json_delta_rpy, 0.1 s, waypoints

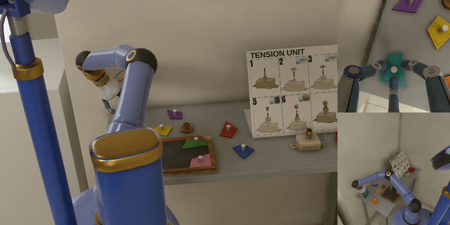R 620 -133 53, 2 -46 -89, -88 42 -24, 31, tips 0 -24 146, 20 11 146, -20 12 147. Camera -951 113 994, 82 -22 -52, -29 -95 -7

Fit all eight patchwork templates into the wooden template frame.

{"arm": {"position": {"x": 0.3, "y": 1.3, "z": -12.3}, "rotation": {"roll": 0.0, "pitch": 0.0, "yaw": -0.3}, "thumb": {"thumb_x": 0.0, "thumb_y": 0.7, "thumb_z": 0.0}, "index": {"index_x": -0.4, "index_y": -0.4, "index_z": 0.0}, "middle": {"middle_x": 0.1, "middle_y": 0.0, "middle_z": 0.0}}}
